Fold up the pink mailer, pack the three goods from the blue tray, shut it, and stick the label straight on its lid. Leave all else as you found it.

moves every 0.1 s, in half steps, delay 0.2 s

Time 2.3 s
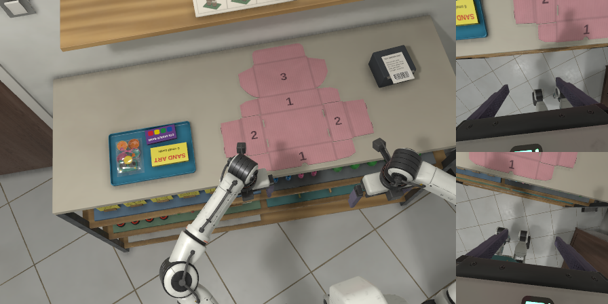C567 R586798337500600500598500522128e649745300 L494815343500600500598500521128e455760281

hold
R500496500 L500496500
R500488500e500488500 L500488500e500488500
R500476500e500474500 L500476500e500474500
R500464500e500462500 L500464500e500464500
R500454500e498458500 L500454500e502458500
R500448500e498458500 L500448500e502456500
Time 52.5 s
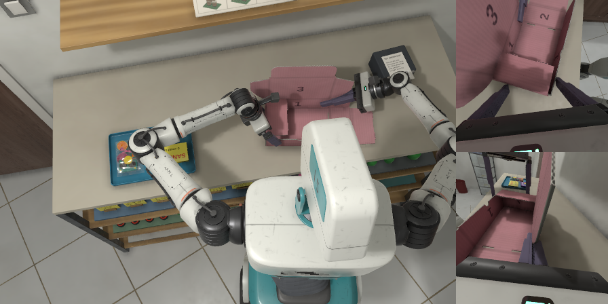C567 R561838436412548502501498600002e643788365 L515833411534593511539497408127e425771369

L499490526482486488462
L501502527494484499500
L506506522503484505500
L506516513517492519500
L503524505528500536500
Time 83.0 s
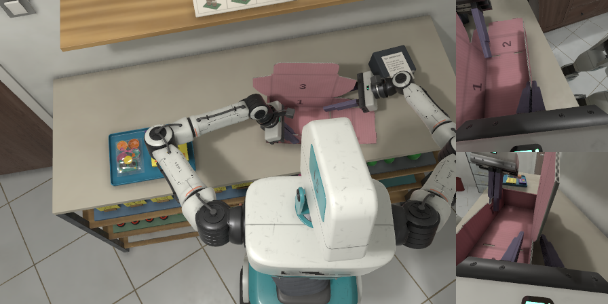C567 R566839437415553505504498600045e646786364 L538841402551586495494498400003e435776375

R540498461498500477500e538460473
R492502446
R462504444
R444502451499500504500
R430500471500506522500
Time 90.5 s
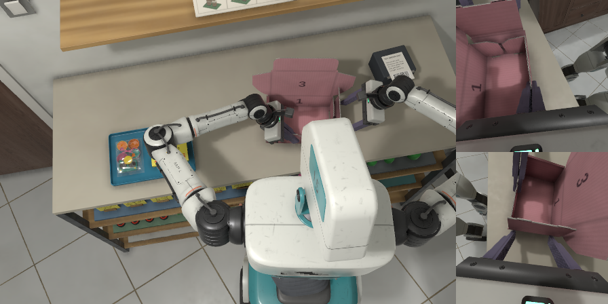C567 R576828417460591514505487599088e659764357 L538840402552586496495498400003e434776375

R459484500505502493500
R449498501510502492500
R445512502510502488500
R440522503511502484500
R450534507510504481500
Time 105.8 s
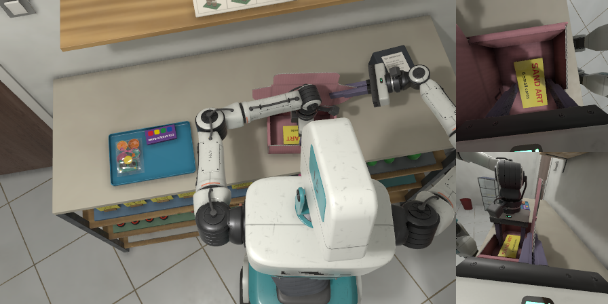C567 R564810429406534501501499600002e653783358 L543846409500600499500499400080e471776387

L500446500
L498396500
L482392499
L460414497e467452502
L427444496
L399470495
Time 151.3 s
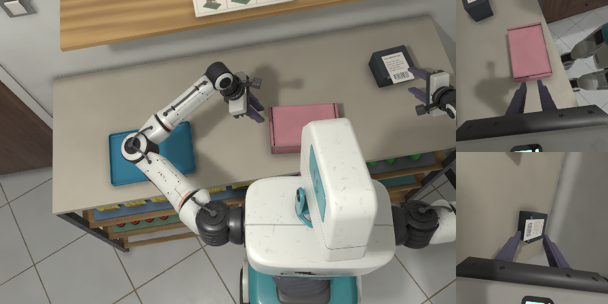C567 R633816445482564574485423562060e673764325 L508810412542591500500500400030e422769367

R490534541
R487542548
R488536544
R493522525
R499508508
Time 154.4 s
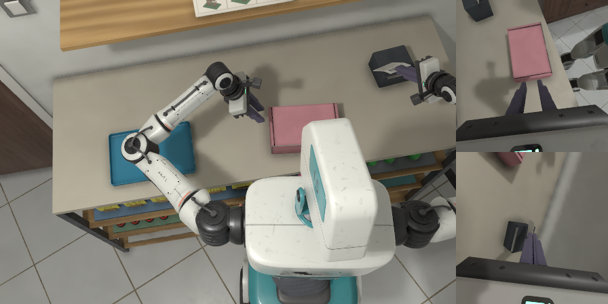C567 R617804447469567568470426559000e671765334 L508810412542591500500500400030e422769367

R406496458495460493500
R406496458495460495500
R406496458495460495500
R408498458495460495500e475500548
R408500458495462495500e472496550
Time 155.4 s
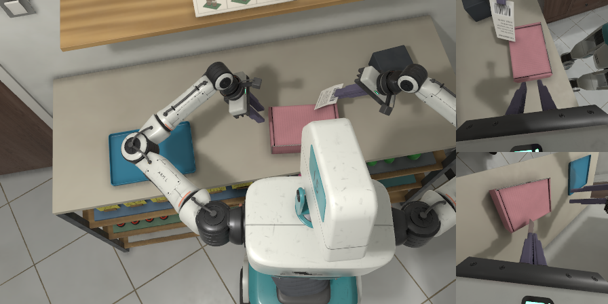C567 R566803424441577525427436525000e659765356 L508810412542591500500500400030e422769367

R412502457495462495500e436496557
R420504459497464495500e437492551 L504502499
R460518476498478498500 L531514498500498500500
R503534493 L559526499
R532538502 L575530500500496500500e539508532
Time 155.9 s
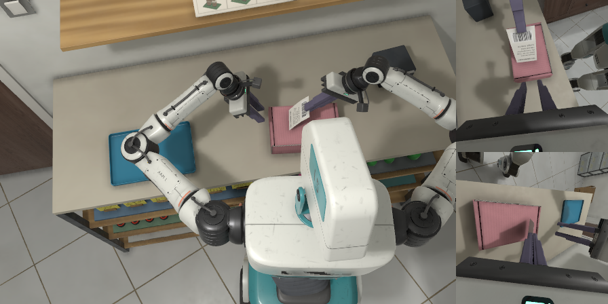C567 R542804412441581500419441499000e643765372 L508811412542591500500500400030e422769367

R542540502500500500500 L575532500
R538544501 L571530499500496500500
R534552502 L567532498500496500500
R528554503 L553534500
R518548501 L532536502
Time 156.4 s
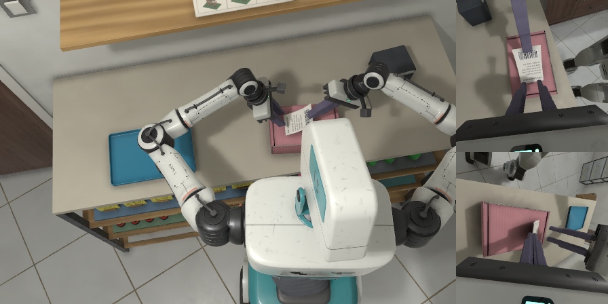C567 R548814412441581498419441497000e647770368 L526819411542591501503500400030e434772375

R508530500 L514536503
L504534501
L500522500
hold
hold
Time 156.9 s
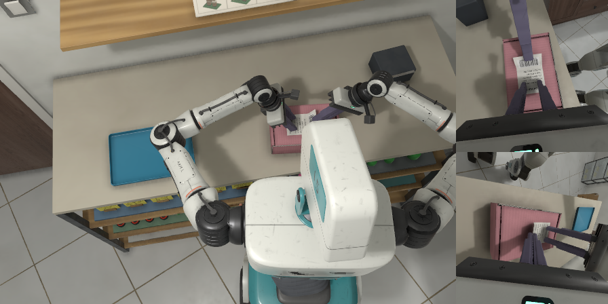C567 R552824412441581498419441496000e649774365 L535828411542591501504500400030e439777378

hold
hold
R500502500498500500512
L500508500
hold
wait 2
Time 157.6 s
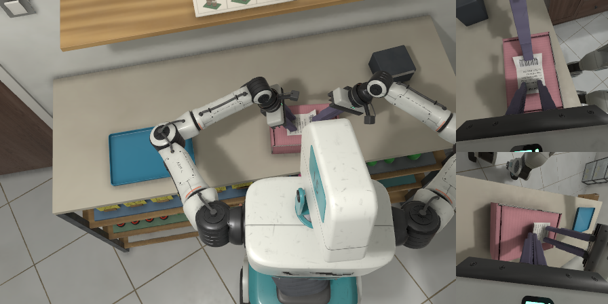C567 R552824412441581498419441496004e649774365 L535828411542591502504501400030e439777377

hold
R510492502500500500538
R538476503
R562462506
R572462505
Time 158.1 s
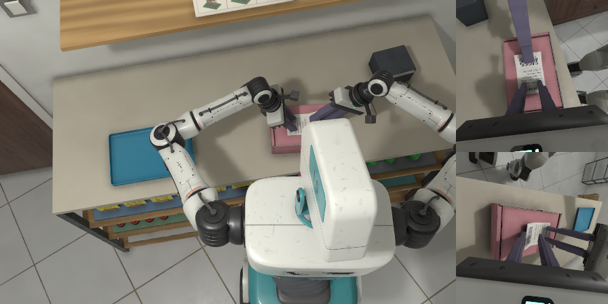C567 R554823412441581498419441496044e650774365 L535828411543590502504501400030e439777377

R574466506e533480467 L502502500
R574470506e531480467 L510488500
R575472504e526482470 L526480501
R577472504e524486470 L546486503
R564474504e519486475 L548502503
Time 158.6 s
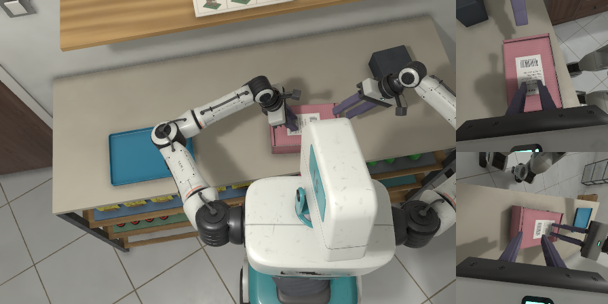C567 R574813413441581498419441496050e659769356 L536827411542591502504500400030e440777378

R534486502 L528518501
R508498500 L508522501
L500514500
L502504500
L510490500
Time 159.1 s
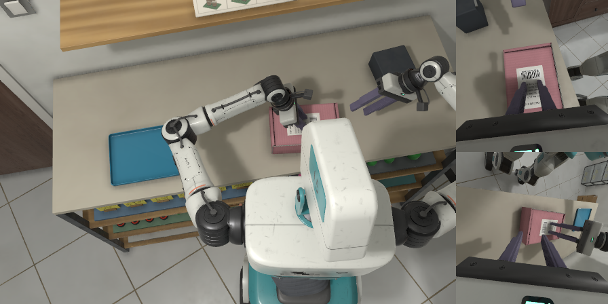C567 R585809413441581498419441496050e663766351 L544828412542591502504500400030e447777381

L526480501
L546486503
L551502501e542494516
L528518501
L506522501
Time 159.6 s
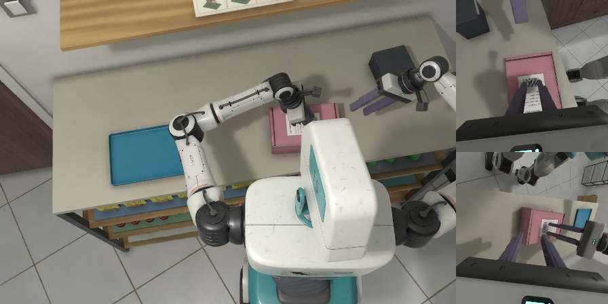C567 R585809413441581498419441497050e662766351 L552826412542591501503500400030e453776384

L498514500
hold
hold
hold
L482472499500500500540
L460436498
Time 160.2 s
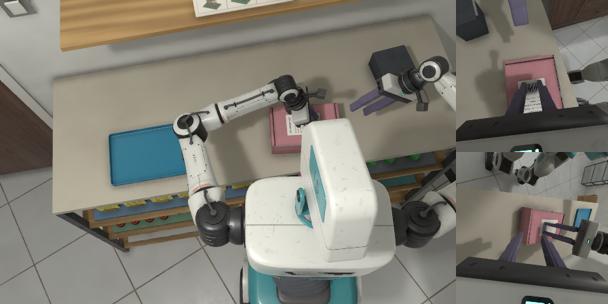C567 R585809413441581498419441496050e662766351 L554828412543590502504500400030e455777384

L431428497
L410444493
L399454495
L395456494e422476459
L391458494e423474453
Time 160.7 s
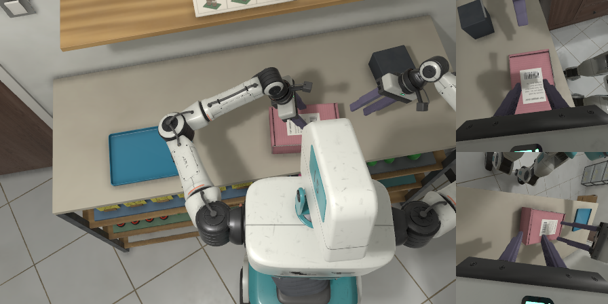C567 R585809413441581498419441496050e662766351 L540815411543590502504501400070e444772381

L391458494
L393458494498500502500
L401462496
L438478496
hold
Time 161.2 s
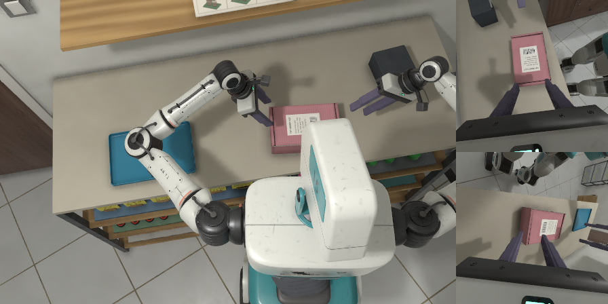C567 R585809413441581498419441497050e662766351 L511803410543590502504500400070e423766368

L500500500
hold
hold
hold
hold
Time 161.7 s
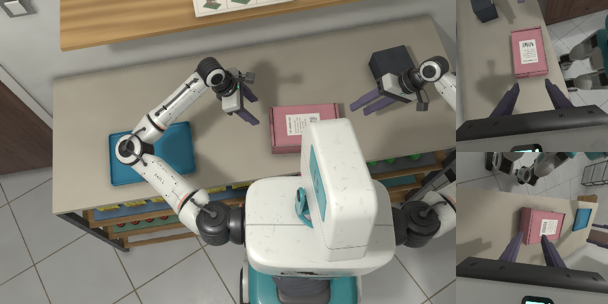C567 R585809413441581498419441497050e662766351 L503800410542591502504500400070e420765364

hold
hold
hold
hold
hold
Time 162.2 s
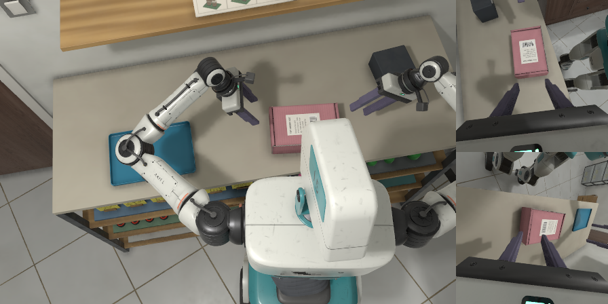C567 R585809413441581498419441496050e662766351 L503800410542591502504500400070e420765364

hold
hold
hold
hold
hold
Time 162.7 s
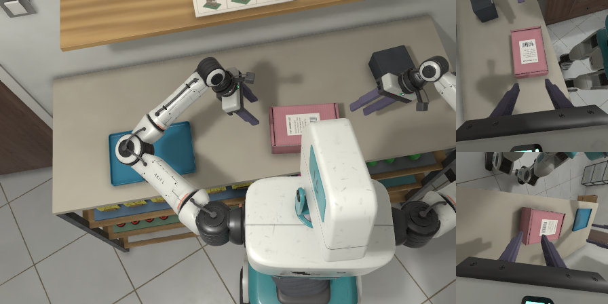C567 R585809413441581498419441496050e662766351 L503800410542591502504500400070e420765364

done
